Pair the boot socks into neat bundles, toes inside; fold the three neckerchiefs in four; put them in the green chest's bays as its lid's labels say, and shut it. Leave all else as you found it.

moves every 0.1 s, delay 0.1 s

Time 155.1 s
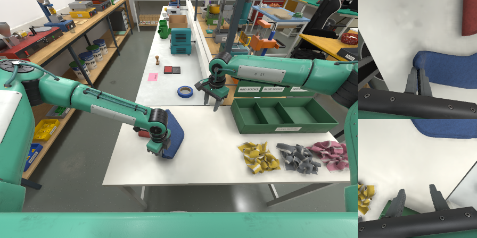C549 R537619371500600500436500577050e613550319 L478647325495599490545511589004e397552325 E500549

L504493508494500503500
L502496503496500502500
hold
hold
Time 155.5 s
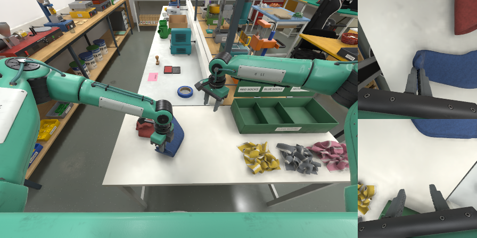C549 R537619371500600500436500577050e613550318 L479645327492598484544518588004e399552326 E500549

hold
hold
hold
L499500499
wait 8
L501499503497500502500
L504499508494500503500e513501505
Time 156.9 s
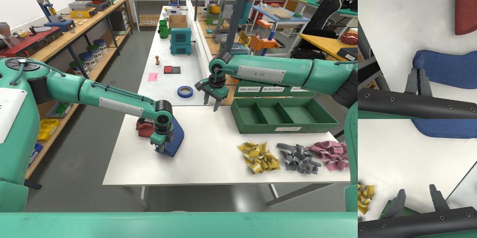C549 R537619371500600500436500577050e613550319 L479646327491598484544518588004e400553327 E500549

L508501514492499504500
L510501519492499504500
L510501518492500504500
L509502516492500504500
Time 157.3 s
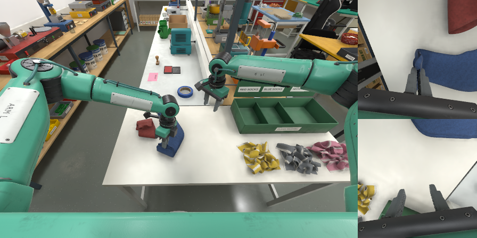C549 R537619371500600500436500577050e613550318 L483646334486595472542531585004e409555330 E500549

R499499498 L507504514493500503500
L505507511495500503500
L504510509496500503500
L504512508495500502500
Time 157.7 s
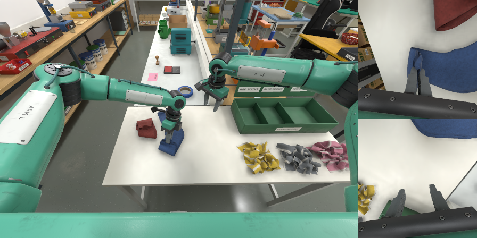C549 R537619371500600500436500577050e613550318 L485648340482591463540541582004e415559331 E500549

L504513507495500502500
L503512506496500503500e518513502
L502510503495500503500e516510501
L501506501495500502500
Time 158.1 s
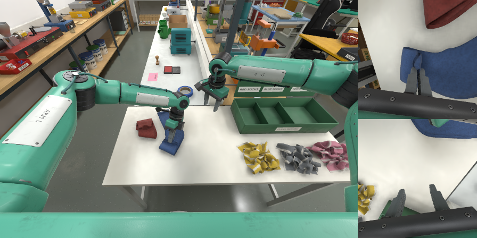C549 R537619371500600500436500577050e613550318 L487654343478587456538549578004e424565332 E500549

L500502500
hold
hold
hold
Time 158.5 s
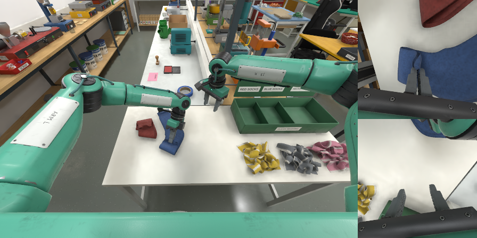C549 R537619371500600500436500577050e613550318 L488655344477585453538553576004e425566332 E500549

L499499500500500500505
L499499500500501501514
L500499500
L501499501
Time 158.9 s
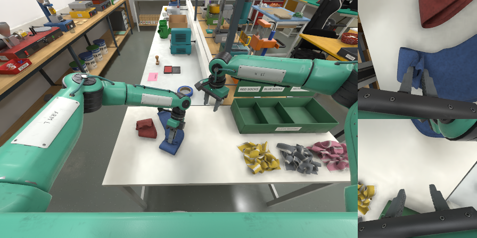C549 R537619371500600500436500577050e613550318 L488655344476585453538553576018e425566332 E500549

L502499503
L502499505
L503498507
L504498508500500500504
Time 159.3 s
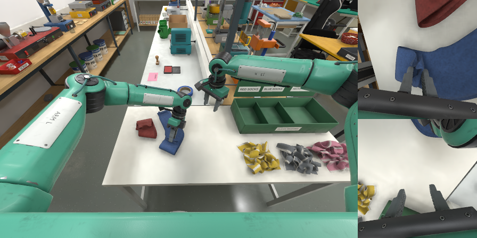C549 R537619371500600500436500577050e613550318 L489655347476585453538553576018e428567333 E500549

L504497507
L503496505501500499503
L501492503503500498500
L500488501506500497503
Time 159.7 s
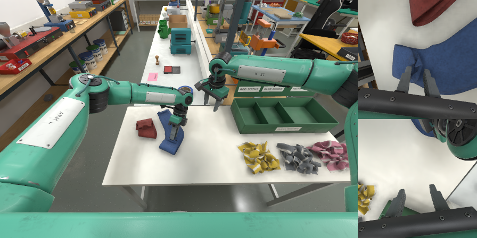C549 R537619371500600500436500577050e613550318 L490654349476585454538552576025e429567333 E500549

L500483501507500497500e490484500
L500480500507500496504e489482500
L500481501507500496500e488482499
L499486500507500497500
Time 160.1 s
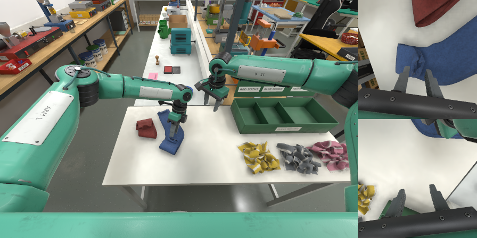C549 R537619371500600500436500577050e613550318 L491646350481591464541541582032e423558333 E500549

L499492497507500496500
L497497494508500496500
L494499489508500496500
L491499485509500496504
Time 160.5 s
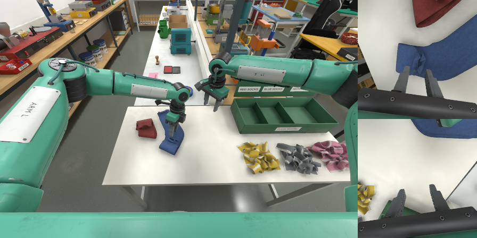C549 R537619371500600500436500577050e613550318 L490644348486596475543529586032e416554331 E500549

L489499481509500495500
L488499478508500495500
L488499477508500496500
L489499478509500496503e480491493
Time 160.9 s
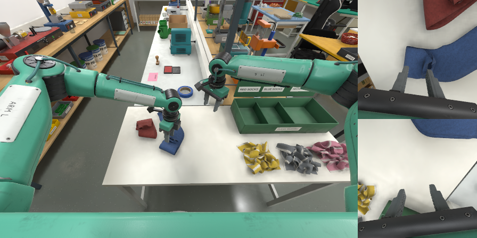C549 R537619371500600500436500577050e613550318 L485644340493599488544514588036e406551329 E500549

L490499480509500495500e483492493
L491500482508500496500
L494499487508500496500
L496499491507500496500
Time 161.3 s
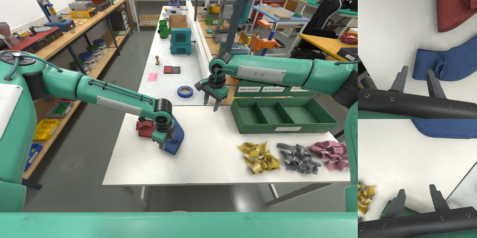C549 R537619371500600500436500577050e613550319 L482644333499600501545499589039e398548326 E500549

L498499496504500497500
hold
hold
L500501499501500500500
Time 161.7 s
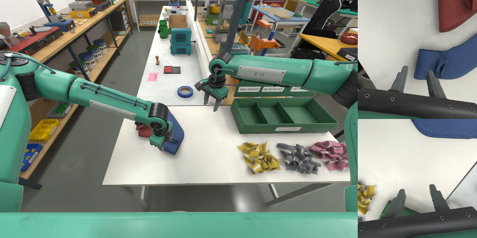C549 R537619371500600500436500577050e613550319 L481644332502600504545495589039e396548325 E500549

L500503499
L501505500501500500500
L502507501502500499500
L502509500
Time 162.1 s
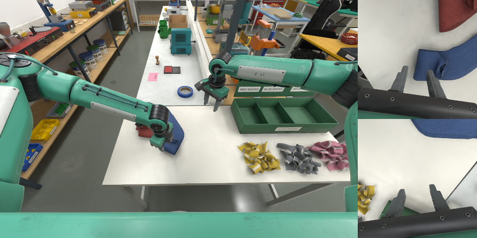C549 R537619371500600500436500577050e613550319 L482646332503600506545493589039e397550325 E500549

L502511500501500499497
L502512500501500499500
L502512500502500500500
L502511501502500500500
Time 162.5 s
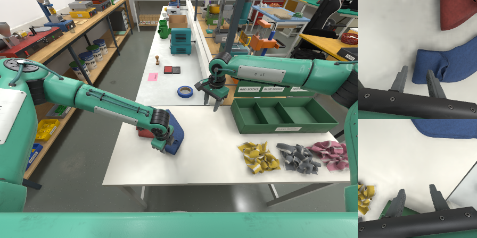C549 R537619371500600500436500577050e613550319 L483651332504600508545491589039e398552326 E500549

L502511501
L502510500501500499500
L502508500e505504502
L501506500502500499500
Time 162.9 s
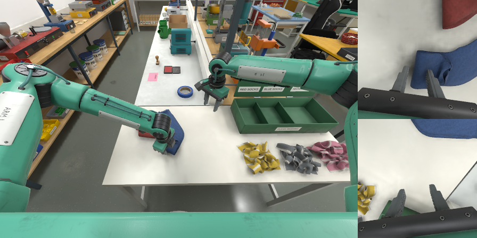C549 R537619371500600500436500577050e613550318 L484656333504599510545490589036e399556327 E500549

L501504500
hold
hold
hold
hold
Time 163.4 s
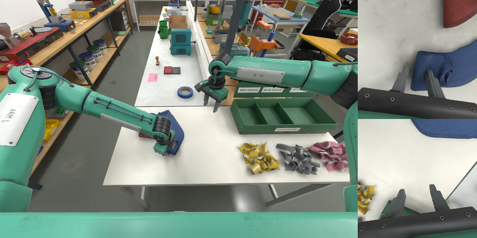C549 R537620371500600500436500577050e613551319 L484659333505599511545488589036e400558327 E500549

hold
L500501499
L500502499
L500502499
L500502500
L500502500
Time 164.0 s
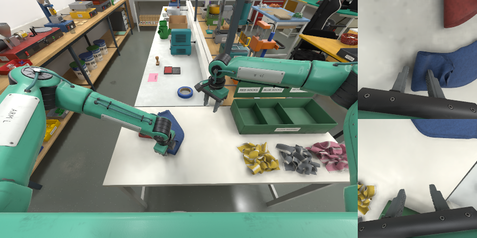C549 R537620371500600500436500577050e613551319 L484660333505599511545488589036e400559327 E500549

hold
L499501499
L499502499
hold
hold
hold
L500502499
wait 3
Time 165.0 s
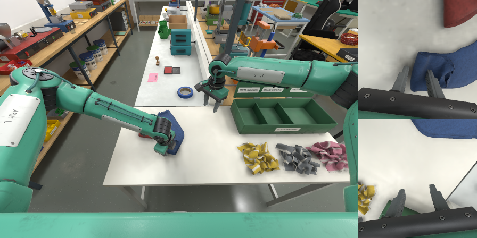C549 R537620371500600500436500577050e613551319 L484660334505599512545487589036e400559327 E500549

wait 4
L499502499500500500494
L500502500
L501502501499500500494
L501502501
L500502501499500500493
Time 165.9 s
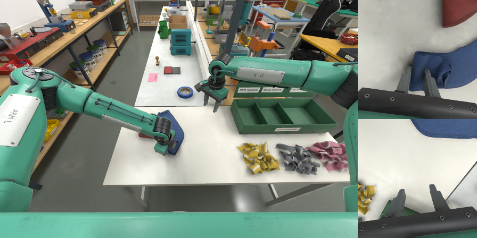C549 R537620371500600500436500577050e613551319 L485660335505599512545487589025e401559327 E500549

L500502501500500500500
L500502501500500500496
L501502501
L501502501499500500495
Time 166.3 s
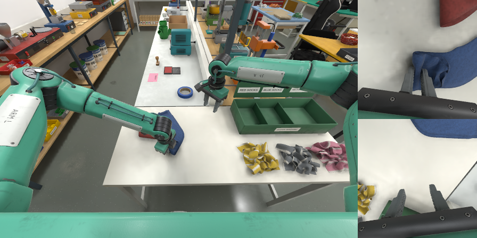C549 R537620371500600500436500577050e613551319 L485660335505599512545487589015e401559327 E500549

L501502502
L500502501500500501496
L500502501
L500502500500500500500
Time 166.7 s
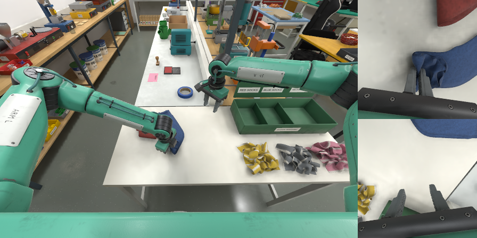C549 R537620371500600500436500577050e613551319 L486660336505599511545487589007e401559328 E500549

hold
hold
hold
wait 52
L500498499498498501500
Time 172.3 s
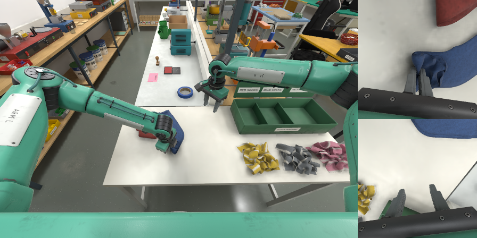C549 R537620371500600500436500577050e613551319 L486660337505599512545487589006e402559328 E500549

L500495500496497501500
L500491501496496501500
L500486502496496501500
L500483502496496502500
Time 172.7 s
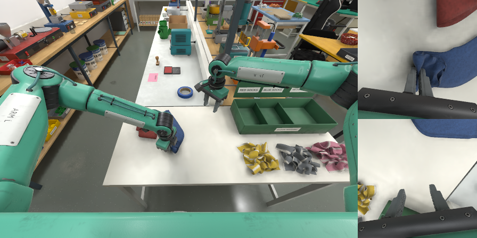C549 R537620371500600500436500577050e613550318 L486657337503600507540492591006e402557327 E500549

L500483503496496502500
L500484505497494501500
L500486507498492500500
L500487509499491500500
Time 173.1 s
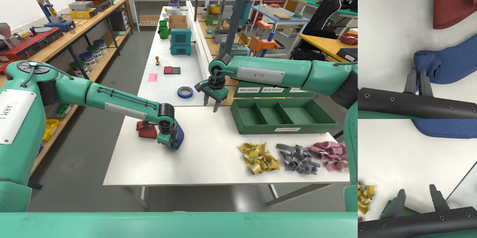C549 R537620371500600500436500577050e613550319 L486650339501600502533498594006e402554327 E500549

L500487509499491501500
L500489510499491501500
L500491511498491501500
L500492511497490500500e503497501
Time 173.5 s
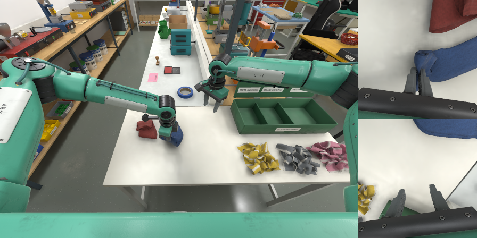C549 R537620371500600500436500577050e613550319 L486646344500600500522500598006e402552327 E500549

L500493512497490500500
L500495513496491501500
L500496513495491501500
L500496514496491500500
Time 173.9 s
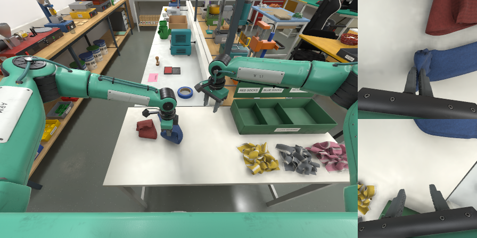C549 R537620371500600500436500577050e613551319 L486644350499600494506506600006e404552328 E500549

L500497514496491500500
L500499514495490500500
L500502515494490499500
L500504515494490499500
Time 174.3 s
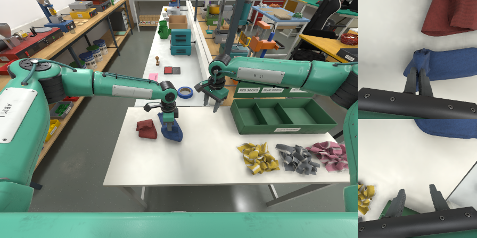C549 R537620371500600500436500577050e613551319 L486643356500599488493512599006e405554329 E500549

L500505515494490499500
L500507514494490499500
L500508513495490498500e508510502
L500509511496492498500e508510502
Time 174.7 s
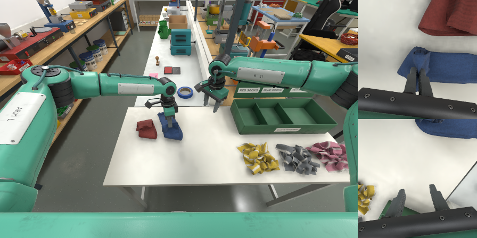C549 R537620371500600500436500577050e613550318 L486646363505597478477523595006e409560330 E500549

L500509510497494499500
L500512508497495499500
L500513508497495499500
L499514508497494499500
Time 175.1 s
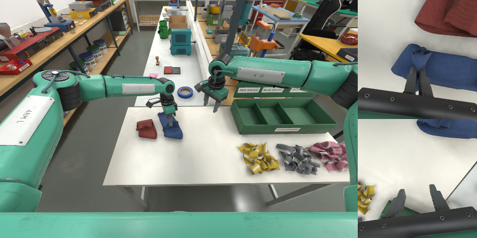C549 R537620371500600500436500577050e613551318 L486650367509596474470528591006e411563330 E500549

L499512506497494499500
L500508504497495498500
L500505502497496498500
L499502500
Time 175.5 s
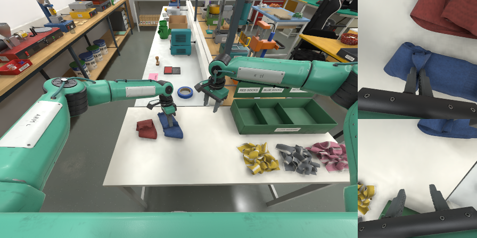C549 R537620371500600500436500577050e613551318 L486656370513594470463533587006e413569330 E500549

L499500499500499500500
L500500499500499500500
hold
hold
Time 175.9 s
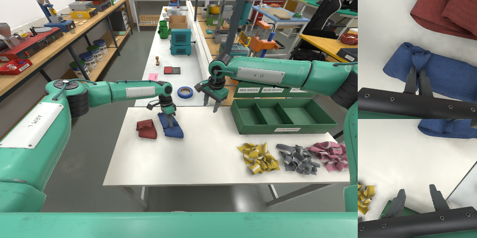C549 R537620371500600500436500577050e613551318 L486656371514594468461535585006e413570330 E500549

hold
hold
L499499499500500500504
L499499500501500500513
L499499500
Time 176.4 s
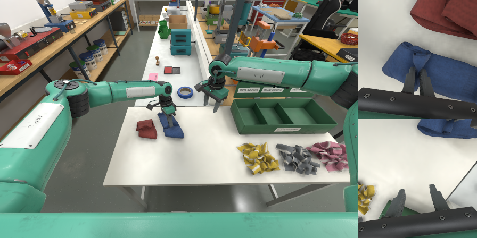C549 R537620371500600500436500577050e613551318 L486656371514594468462535586019e413570330 E500549

L499499501
L498498501501500501500
L498498502501500501503
L498497503502500501500
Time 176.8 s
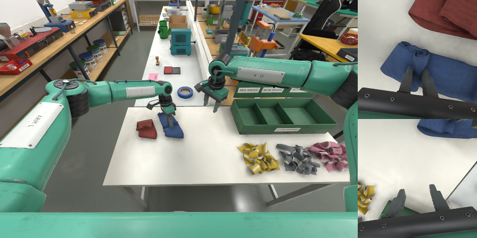C549 R537620371500600500436500577050e613551318 L486656372514594470461533586022e413570330 E500549

L497497503
L497495503502500501500
L497494504
L497494504502500500500
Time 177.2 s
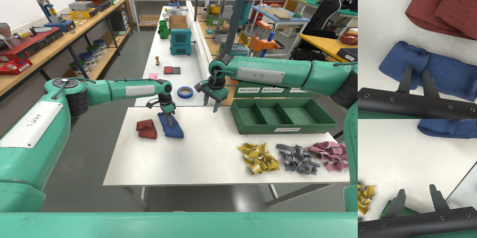C549 R537620371500600500436500577050e613551318 L485655374512595472461531587022e413569330 E500549

L497494504502500501504
L497490504503500501500
L497486504504500502506e501487501
L497483505505500502500
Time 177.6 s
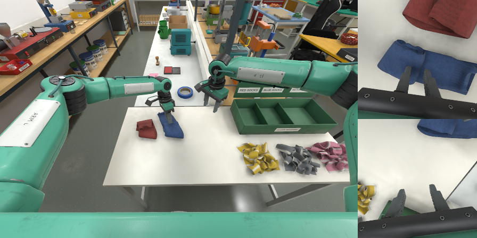C549 R537620370500600500436500577050e613551318 L484652376511596475460527588030e412567330 E500549

L497481505505500502500
L496483506505500502500
L496487507505500502504
L495494509504500502500
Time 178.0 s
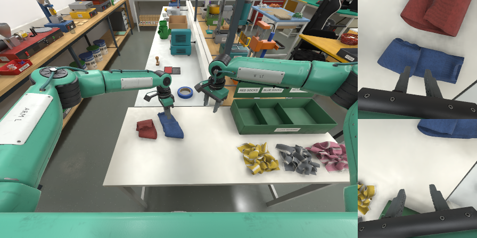C549 R537620371500600500436500577050e613551318 L482644380508598484460518590034e411559330 E500549

L493498512503499502500
L492500516503499501500
L491501519503500501503
L490501521503500501500e510503502
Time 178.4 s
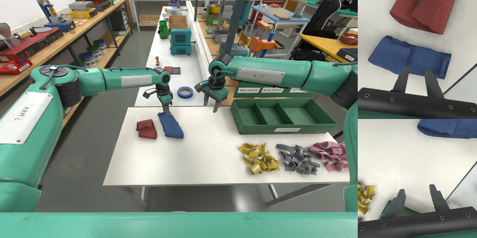C549 R537620371500600500436500577050e613551318 L479645387506599488459513590037e412560331 E500549

L490500521502499501500
L490500520503499501500
L492501516503500501503
L494500512503500501500
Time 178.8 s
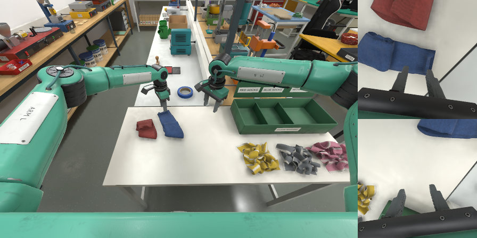C549 R537620370500600500436500577050e613550318 L475645395504600491458510590040e415560331 E500549

L496499508503499501500
L497499503
hold
L499499499
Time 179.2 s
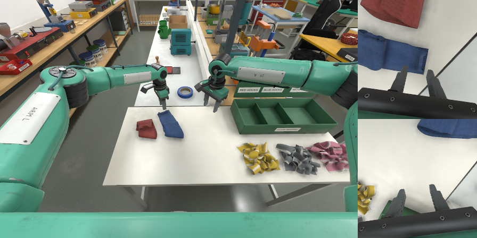C549 R537620370500600500436500577050e613550318 L474645398503600494457507590040e416561331 E500549

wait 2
L500501499
L500503499
L499505499
L499507500
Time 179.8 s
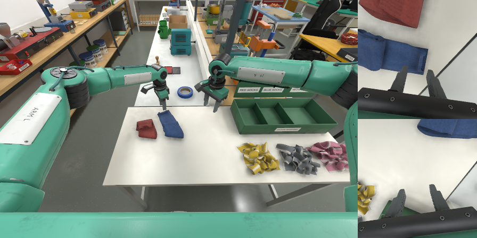C549 R537620370500600500436500577050e613550318 L474646398503600494457507590040e416562331 E500549

L499510500
L499512500500500501497
L499512500
L499513500e510509501
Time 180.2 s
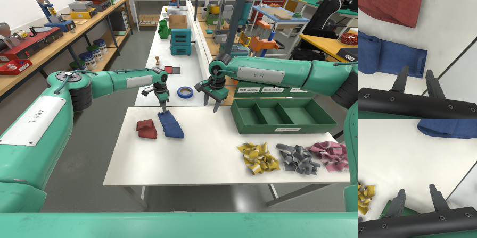C549 R537620370500600500436500577050e613550318 L474651399502600494457507590037e418564331 E500549

L499513500e510508501
L499512501
L498510501
L499508500
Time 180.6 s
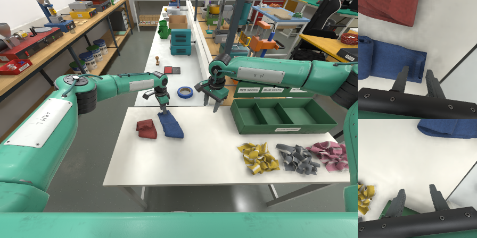C549 R537620370500600500436500577050e613550318 L473657399502600494457507590037e420568332 E500549

L499506499
L499503499
L500501499
hold
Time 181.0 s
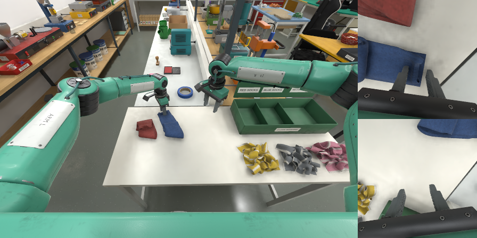C549 R537620370500600500436500577050e613550318 L473660400502600494457507590037e421570332 E500549

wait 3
L499498499
hold
L499498498
hold
hold
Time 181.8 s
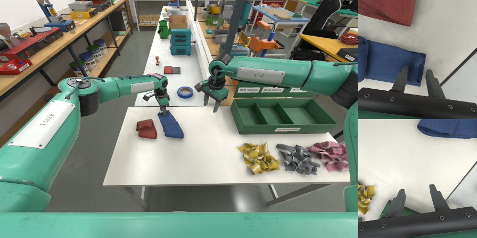C549 R537620370500600500436500577050e613550318 L473659399502600494457507590037e421569331 E500549

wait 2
L500501499
L500502499
L500503499
L500502498
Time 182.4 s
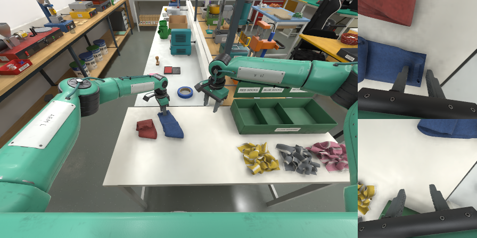C549 R537620370500600500436500577050e613550318 L473660400502600494457507590037e421570331 E500549

L500502498
L499502498
L499503498
hold
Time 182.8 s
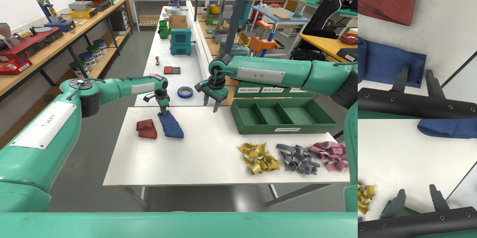C549 R537620371500600500436500577050e613551318 L473661400502600494457507590037e422571332 E500549

hold
hold
L499503498
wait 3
L499502498
hold
hold
L500502498500500500494
L500502497
L500502496500500500489
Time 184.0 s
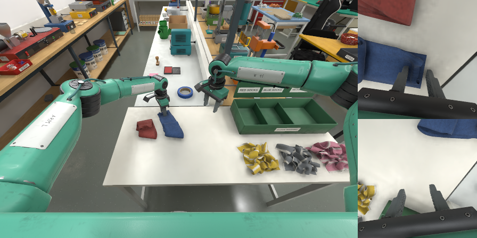C549 R537620371500600500436500577050e613551319 L473661400503600494457507590037e422571332 E500549

L501502495
L501502495500500500484
L501502495
L500503496501499500493
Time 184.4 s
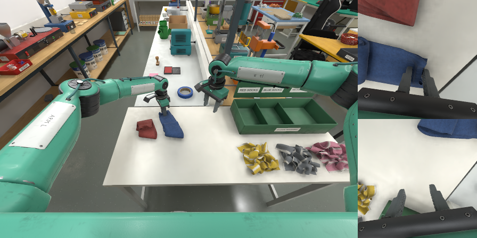C549 R537620371500600500436500577050e613551319 L474661398503600493457507590021e421571332 E500549

L500503496
L500502495500500500494
L501502495
L500503496500500501497
